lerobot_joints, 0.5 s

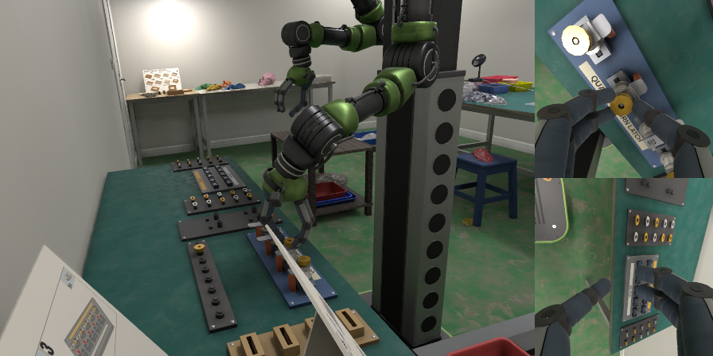R joints -9 -46 143 0 -108 2, 224 -198 249, 47 7 -88, 87 12 48, 26, tips 0 -22 145, 12 21 147, -12 21 147. L joints 23 -5 86 37 -66 106, 438 313 70, -2 2 -100, 77 -63 -3, 16, tips 0 16 145, 12 -17 146, -12 -16 146. Torso joints 830. Base. Camera 706 1007 450, -30 -90 -31, -94 33 -6
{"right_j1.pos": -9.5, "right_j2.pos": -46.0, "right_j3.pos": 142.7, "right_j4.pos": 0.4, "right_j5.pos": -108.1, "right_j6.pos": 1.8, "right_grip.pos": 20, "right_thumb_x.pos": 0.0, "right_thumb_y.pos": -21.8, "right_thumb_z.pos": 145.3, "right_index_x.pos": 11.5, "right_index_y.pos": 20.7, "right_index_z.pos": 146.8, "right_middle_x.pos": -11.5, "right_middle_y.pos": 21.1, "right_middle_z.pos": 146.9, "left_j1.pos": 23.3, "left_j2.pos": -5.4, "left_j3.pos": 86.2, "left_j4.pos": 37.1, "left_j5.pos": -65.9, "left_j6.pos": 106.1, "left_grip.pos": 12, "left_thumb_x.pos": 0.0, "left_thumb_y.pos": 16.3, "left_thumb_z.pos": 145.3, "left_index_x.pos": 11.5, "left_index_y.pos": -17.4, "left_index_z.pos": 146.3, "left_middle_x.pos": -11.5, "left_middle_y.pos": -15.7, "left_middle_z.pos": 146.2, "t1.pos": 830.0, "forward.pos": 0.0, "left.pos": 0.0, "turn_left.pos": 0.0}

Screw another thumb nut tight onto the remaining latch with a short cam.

{"right_j1.pos": -9.5, "right_j2.pos": -46.0, "right_j3.pos": 142.7, "right_j4.pos": 0.4, "right_j5.pos": -108.1, "right_j6.pos": 1.7, "right_grip.pos": 20, "right_thumb_x.pos": 0.0, "right_thumb_y.pos": -21.9, "right_thumb_z.pos": 145.2, "right_index_x.pos": 11.5, "right_index_y.pos": 20.4, "right_index_z.pos": 146.7, "right_middle_x.pos": -11.5, "right_middle_y.pos": 20.8, "right_middle_z.pos": 146.9, "left_j1.pos": 22.3, "left_j2.pos": 6.0, "left_j3.pos": 73.5, "left_j4.pos": 29.9, "left_j5.pos": -104.5, "left_j6.pos": 51.6, "left_grip.pos": 1, "left_thumb_x.pos": 0.0, "left_thumb_y.pos": 8.2, "left_thumb_z.pos": 142.5, "left_index_x.pos": 11.5, "left_index_y.pos": -10.9, "left_index_z.pos": 144.3, "left_middle_x.pos": -11.5, "left_middle_y.pos": -8.9, "left_middle_z.pos": 143.8, "t1.pos": 830.0, "forward.pos": 0.0, "left.pos": 0.0, "turn_left.pos": 0.0}
